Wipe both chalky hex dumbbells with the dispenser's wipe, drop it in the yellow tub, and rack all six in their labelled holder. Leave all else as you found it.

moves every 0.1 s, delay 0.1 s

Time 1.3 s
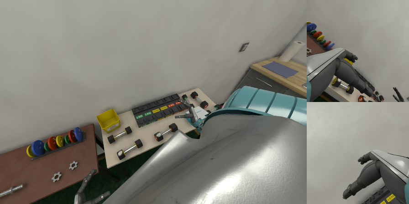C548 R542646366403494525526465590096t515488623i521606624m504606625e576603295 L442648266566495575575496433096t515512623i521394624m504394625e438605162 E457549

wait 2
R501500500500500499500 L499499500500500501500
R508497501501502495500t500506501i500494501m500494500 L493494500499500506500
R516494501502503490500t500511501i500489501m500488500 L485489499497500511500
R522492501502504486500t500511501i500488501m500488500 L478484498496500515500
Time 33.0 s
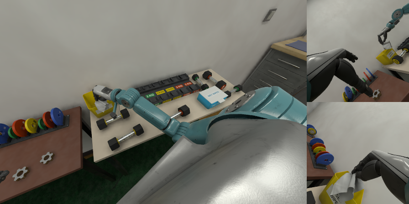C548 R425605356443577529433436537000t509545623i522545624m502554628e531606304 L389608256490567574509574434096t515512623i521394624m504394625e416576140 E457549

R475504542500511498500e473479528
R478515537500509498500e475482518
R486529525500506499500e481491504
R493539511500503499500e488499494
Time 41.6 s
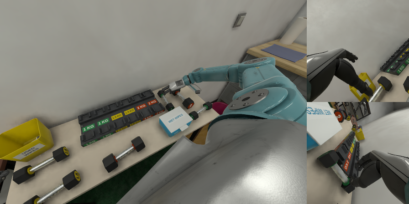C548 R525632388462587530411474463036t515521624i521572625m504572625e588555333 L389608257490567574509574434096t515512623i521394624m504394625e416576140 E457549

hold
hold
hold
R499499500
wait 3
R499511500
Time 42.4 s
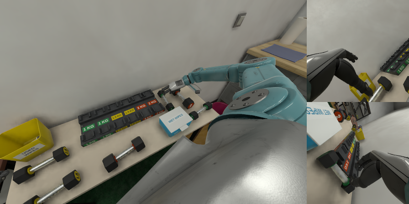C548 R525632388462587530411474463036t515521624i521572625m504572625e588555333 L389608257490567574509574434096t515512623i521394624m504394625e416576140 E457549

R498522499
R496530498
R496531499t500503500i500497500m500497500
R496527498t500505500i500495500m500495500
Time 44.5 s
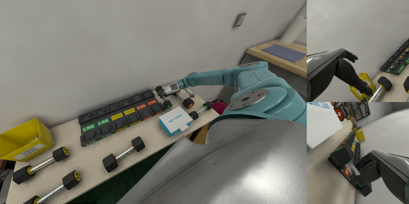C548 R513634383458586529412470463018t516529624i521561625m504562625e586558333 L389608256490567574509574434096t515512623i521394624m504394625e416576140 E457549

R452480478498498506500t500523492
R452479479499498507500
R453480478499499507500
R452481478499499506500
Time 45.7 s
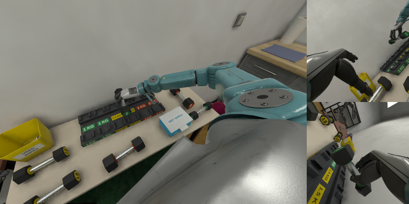C548 R451619356445580524419457459018t516529625i522561625m504562625e558562344 L389608256490567574509574434096t515512623i521394624m504394625e416576140 E457549

R449501477502499495500
R450502478503499494500
R450503478502498494500
R449504478502499494500
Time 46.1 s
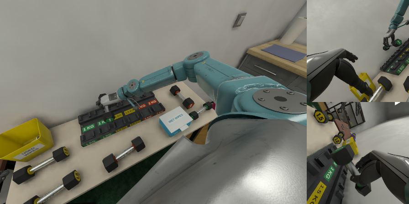C548 R430621347451584525417464457018t516529625i522561625m504562625e532554347 L389608256490567574509574434096t515512623i521394624m504394625e416576140 E457549

R449504478502499493500
R452507478503499493500
R456512481503499494500
R467518484501499496500
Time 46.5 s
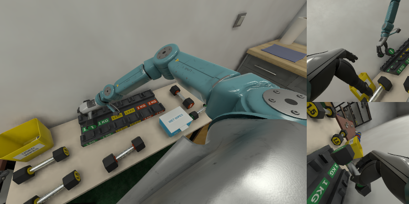C548 R409626338459587527415474454018t516529625i522561625m504562625e506550338 L389608257490567574509574434096t515512623i521394624m504394625e417576140 E457549

R482522491
R495518497
R501509500501500500500
R501499500t499523492m501494498
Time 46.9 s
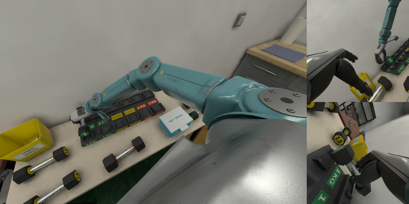C548 R402634335461588527415477454018t516529625i522561625m504562625e501558332 L389608256490567574509574434096t515512623i521394624m504394625e416576140 E457549

hold
hold
hold
hold
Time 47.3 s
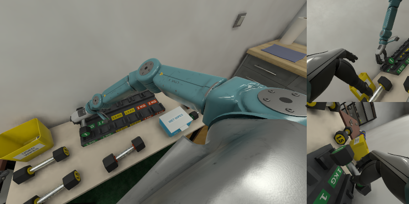C548 R402634335461588528415477453018t515529624i522561625m504562625e501558332 L389608257490567574509574434096t515512623i521394624m504394625e416576140 E457549

R501497499
hold
hold
hold
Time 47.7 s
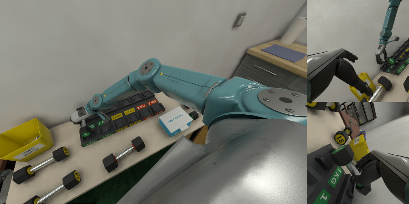C548 R402634335461588528415477453018t515529624i522561625m504562625e501558333 L389608257490567574509574434096t515512623i521394624m504394625e416576140 E457549

R501504499497501500500
R500511499495502499500
R500515499496502499500
R499515499t500518494i499491497m500495498
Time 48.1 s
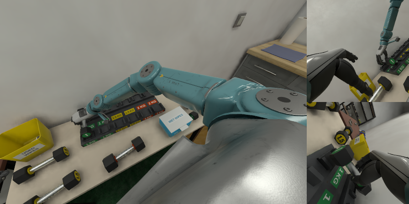C548 R402637335462589525414476455018t515529624i522561625m504562625e501561331 L389608257490567574509574434096t515512623i521394624m504394625e416576140 E457549

R501510500t500506498i500497499m500498499
R503503501t500499500i500501500m500501500
Rt500499500
Rt500498500i500502500m500502500
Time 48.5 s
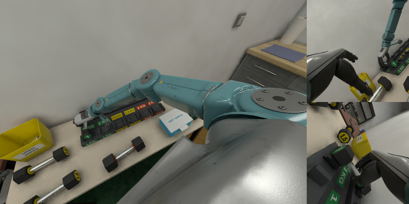C548 R402642335462589524414475456021t515528625i522563626m504564625e501566329 L389608257490567574509574434096t515512623i521394624m504394625e416576140 E457549

Rt500498500i500502500m500502500
Rt500495500i500506500m500506500
Rt500494500i499509500m500507500
Ri499507500m500506500
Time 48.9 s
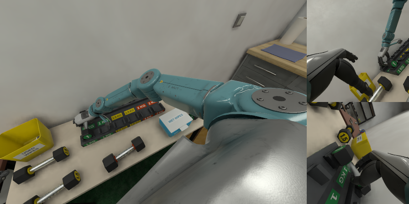C548 R403641335462589524413475456028t515524625i522567626m504568625e501565330 L389608257490567574509574434096t515512623i521394624m504394625e416576140 E457549

Rt500498500
hold
hold
hold
R502486501
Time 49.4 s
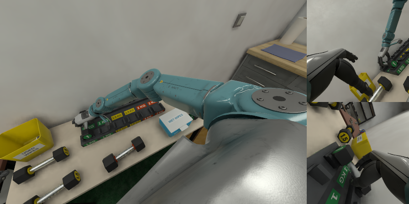C548 R403642335462589524413475456036t515521625i521573626m504572625e501565330 L389608257490567574509574434096t515512623i521394624m504394625e416576140 E457549

R506472503500500501500
R512461504500501502500
R520461503500503503500
R534471505500507506500
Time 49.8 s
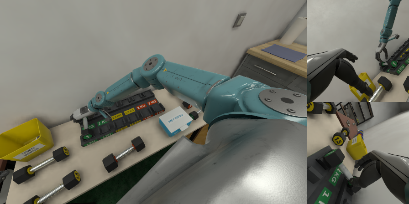C548 R407628336460588525413473458036t515521625i521573626m504572625e506551338 L389608257490567574509574434096t515512623i521394624m504394625e416576140 E457549

R547485506501511509500
R555493506501512510500e559505521
R556494505501512511500e560510515
R555493505501512511500
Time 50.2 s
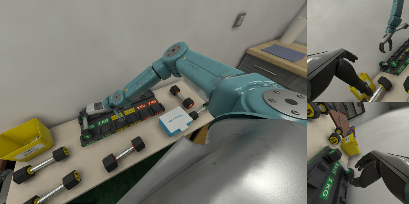C548 R425623339455583532412463470036t515521625i521573626m504572625e523550345 L389608257490567574509574434096t515512623i521394624m504394625e416576140 E457549

R554493505502512511500
R554494506502512511500
R555495506502512511500e555511494
R555494506501512511500e551506491
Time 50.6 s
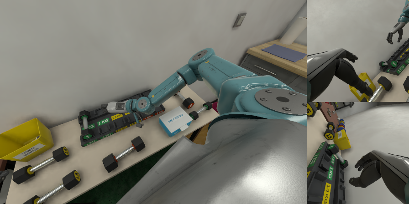C548 R451619342448573544415448487036t515521625i521573626m504572625e554556347 L389608256490567574509574434096t515512623i521394624m504394625e416576140 E457549

R554494506501512511500
R554496506501513510500
R554497506502513509500
R554498506501512508500
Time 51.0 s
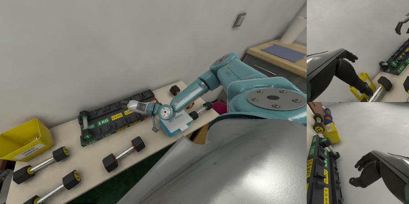C548 R471616345447566554422438499036t515521625i521573626m504572625e569558343 L389608257490567574509574434096t515512623i521394624m504394625e416576140 E457549

R554499506500512507500
R554501506500513505500
R554502507499513503500
R553504507498512502500
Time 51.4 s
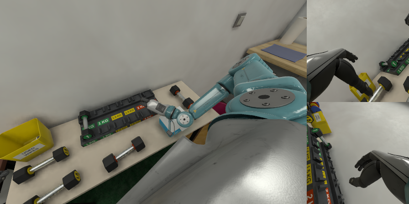C548 R496616348453561564429431514036t515521625i521573626m504572625e586554334 L389608257490567574509574434096t515512623i521394624m504394625e416576140 E457549

R553506507498512501500
R552508507497513499500
R552509508496513498500
R552510508496513497500
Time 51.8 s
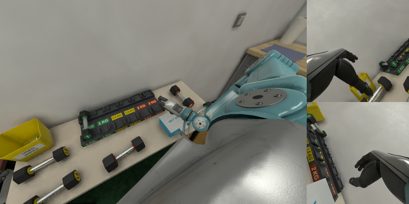C548 R519619351465564568433432530036t515521625i521573626m504572625e595548329 L389608257490567574509574434096t515512623i521394624m504394625e416576140 E457549

R552511507495512496500
R551512507495512496500
R551511508495512496500
R552511508495513496500
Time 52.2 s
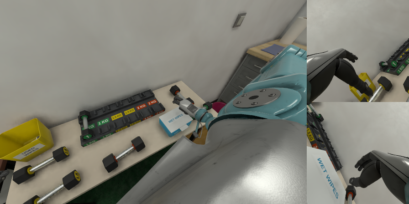C548 R538623354479569569436437544036t515521625i521573626m504572625e599544325 L389608257490567574509574434096t515512623i521394624m504394625e416576140 E457549

R552512507494513496500
R551512507495512496500
R551511508495512495500
R551511508495512495500
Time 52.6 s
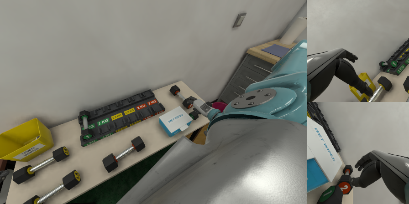C548 R563629357497576565442446561036t515521625i521573626m504572625e603538322 L389608257490567574509574434096t515512623i521394624m504394625e416576140 E457549

R550511508495512496500
R541509506496510497500
R530507505497508497500
R516504503
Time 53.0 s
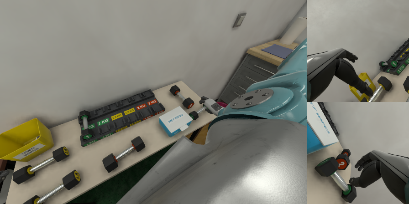C548 R581633359509580560449452572036t515521625i521573626m504572625e603536321 L389608257490567574509574434096t515512623i521394624m504394625e416576140 E457549

R505501501
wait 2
R500500500
R500502500
R499510501
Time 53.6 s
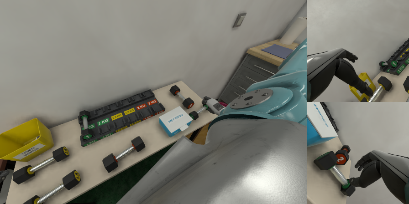C548 R582633360511580559450453572036t515521625i521573626m504572625e603536321 L389608257490567574509574434096t515512623i521394624m504394625e416576140 E457549

R497519503
R495527505499501500500
R495531506t500504500i500496500m500497500
R495526506t500506500i500494500m500495500
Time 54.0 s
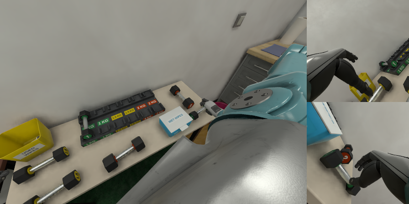C548 R581641361511580559450453573036t515521625i521573626m504572625e599546325 L389608257490567574509574434096t515512623i521394624m504394625e416576140 E457549

R496518506500500500500t500506500i500494500m500495500
R498509504t500505500i500494500m500495500
Rt500505500i500494500m500495500
Rt500505500i500494500m500495500
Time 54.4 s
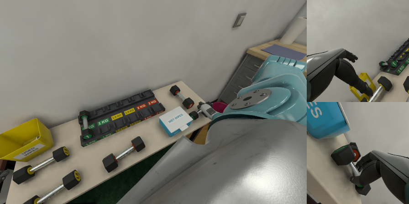C548 R580648363511580559450453573023t515528625i521565626m504566626e596551327 L389608257490567574509574434096t515512623i521394624m504394625e416576140 E457549

Rt500500499i500493500m500494500
Rt500505499i500496499m500498499
Rt501514496i500491497m500496498
Rt502523493i499487495m500495497
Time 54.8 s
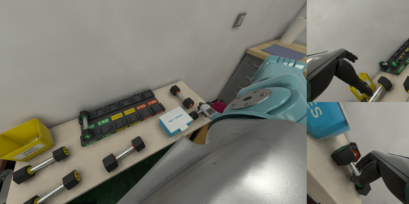C548 R580648363511580559450453573018t515529624i521562626m504563626e596551327 L389608257490567574509574434096t515512623i521394624m504394625e416576140 E457549

Rt503523492i499486494m500494497
Rt502524492i499485494m500492497
R500492500t502523492 Lt500495501i500505501m500506500
R499478500 Lt500489501i500511501m500511500
R498463500 Lt500489501i500512501m500512500
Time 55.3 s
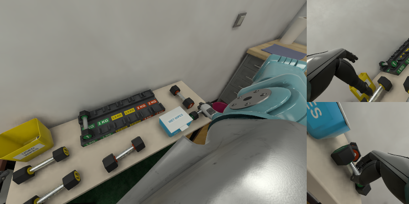C548 R580645363511581558450454573017t516529625i521561625m504562625e598548326 L389608256490567574509574434093t515507624i521400625m504399625e416576140 E457549

R496452499501499500500 Lt500487500i500512500m500512500
R489446497501497501500 Lt500488500i500511500m500512500
R479448496501494501500 Lt500488500i500511500m500512500
R466460494501490501500 Lt500487500i500511500m500512500
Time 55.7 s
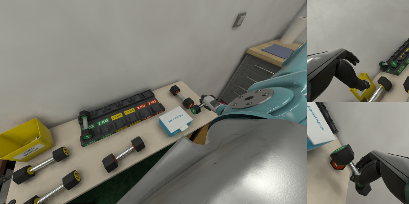C548 R577628363509580559449453572017t516529625i521561625m504562625e604534320 L389608256490567574509574434066t515494624i521413626m504412625e416576140 E457549

R454477494502487501500 Lt500488500i500511500m500512500
R447489493502486502500 Lt500494500i500506500m500507500
R445494493502485502500 Lt500493499i500505499m500503499
R445494493501485501500 Lt500501500i500503500m500502500
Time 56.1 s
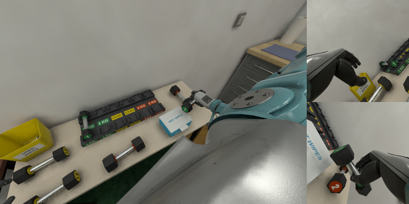C548 R557620360497579561437451561017t516529625i521561625m504562625e605528316 L389608256490567574509574434043t515482624i521424626m504425625e416576140 E457549

R445494493501485501500 Lt500497500i500503500m500503500
R445494492501484502500 Lt500491499i500507499m500504500
R446494492501484502500 Lt500499500i500501500m500501500
R446493493501485502500 Lt500494499i500504499m500502499
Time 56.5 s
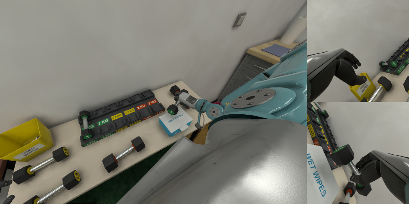C548 R531619357481578560425449542017t516529625i521561625m504562625e602535322 L389608256490567574509574434032t515476624i521430625m504428625e416576140 E457549

R445493493502485501500 Lt500503500i500497500m500500501
R445493493502485501500 Li500498500m500500501
R445494493501485501500 Lt500503501m500499501
R446495493500485501500
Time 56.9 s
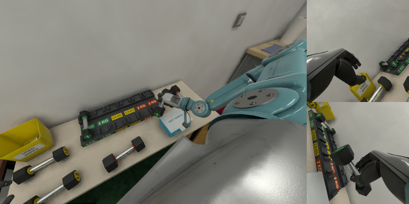C548 R508617355467576556419447525017t516529625i521561625m504562625e597544328 L389608256490567574509574434035t515478624i521428625m504428626e416576140 E457549

R445496493500485501500
R445497493501485500500
R445499493501485500500
R446500494500485499500e467519517
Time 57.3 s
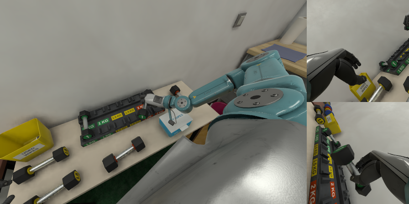C548 R484617352456576548415447506017t516529625i521561625m504562625e587554334 L389608256490567574509574434036t515479625i521428625m504427626e416576140 E457549

R446501494500485499500e463517517
R445502494500485498500e460515516
R446504493500485497500t500524491m500495498e456514515
R446504494500485497500e453512513
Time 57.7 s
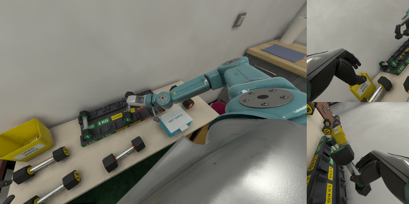C548 R461619350449577538415449487017t516529625i521561625m504562625e570560341 L389608257490567574509574434036t515479625i521428625m504427626e416576140 E457549

R446505494500485497500e451510510
R446505494500485498500e449510507
R446506494500486497500
R448509495500487497500
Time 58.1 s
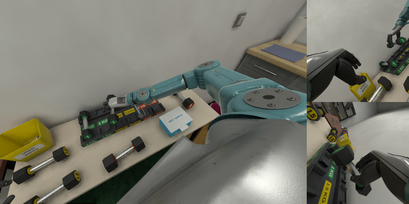C548 R438623347445579526417453469018t515529625i521561625m504562625e549565344 L389608256490567574509574434036t515479625i521428625m504427626e416576140 E457549

R452512496500487497500
R465519496500490498500
R481523497500495499500
R495520498
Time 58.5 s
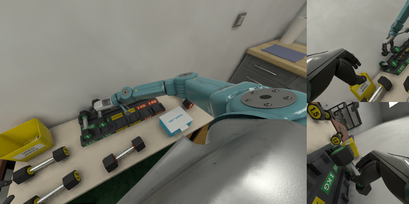C548 R422630345444581518421455458018t515529624i521561625m504562625e535574340 L389608256490567574509574434036t515479625i521428625m504427626e417576140 E457549

R500509500500500500500
hold
hold
hold
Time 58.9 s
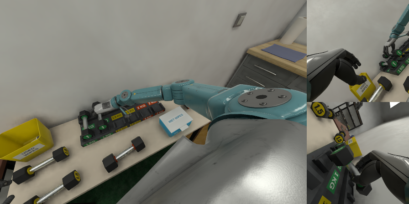C548 R422634345444581518421455457018t515529624i521561625m504562625e532579336 L389608256490567574509574434036t515479625i521428625m504427626e416576140 E457549

hold
R501505499499501498500
R500512498499501496500
R499516498499501497500
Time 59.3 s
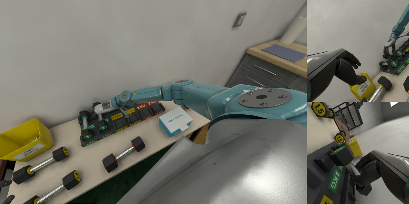C548 R422636345446582518420457458018t515529624i521561625m504562625e531579336 L389608256490567574509574434036t515479625i521428625m504427626e416576140 E457549

R499515499t500519495i499490497m501496499
R502510500t500506499i500497499m500499500
R503502501t500499500i500501500m500501500
Rt500499500i500501500
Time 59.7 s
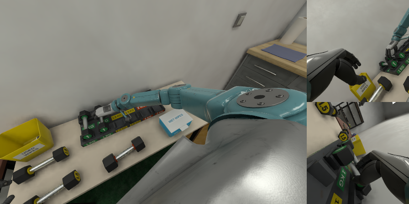C548 R421641345447583518419457459020t515528625i521562626m504563626e529583333 L389608257490567574509574434036t515479625i521428625m504427626e416576140 E457549

Rt500498500i500501500m500502500
Rt500498500i500502500m500502500
Rt500495499i500506499m500506499
Rt500494499i500510499m500508499
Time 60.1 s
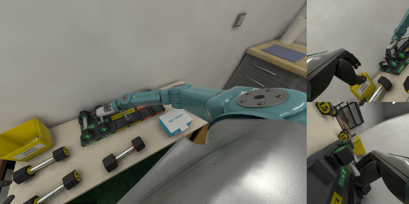C548 R422641345447583518419458459024t515526625i521564626m504565625e529582333 L389608257490567574509574434036t515479625i521428625m504427626e416576140 E457549

Ri500508500m500506500
Rt500498500i500504500
hold
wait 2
R503491502
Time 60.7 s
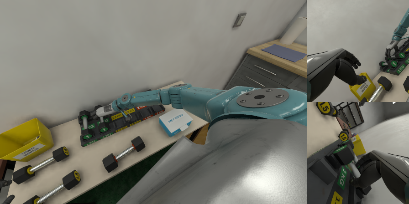C548 R422641345447583518419458459036t515521624i521572625m504572625e529582333 L389608257490567574509574434036t515479625i521428625m504427626e416576140 E457549

R507481504
R508473504
R507470503
R504473502
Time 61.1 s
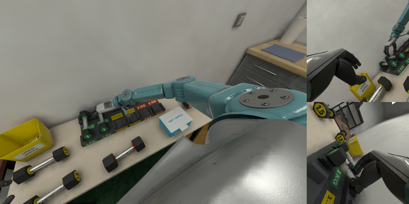C548 R425632347447583518419458459036t515521624i521572625m504572625e534574340 L389608257490567574509574434036t515479625i521428625m504427626e416576140 E457549

R503479501
R501489500
hold
R500500500
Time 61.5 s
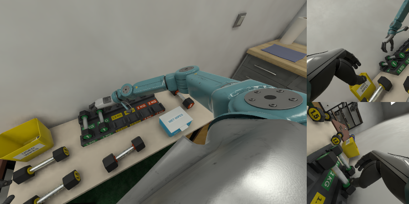C548 R426626347448583518419458459036t515521624i521572625m504572625e535569342 L389608257490567574509574434036t515479625i521428625m504427626e416576140 E457549

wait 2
B500497498
B501489493
B502476486
B503463478
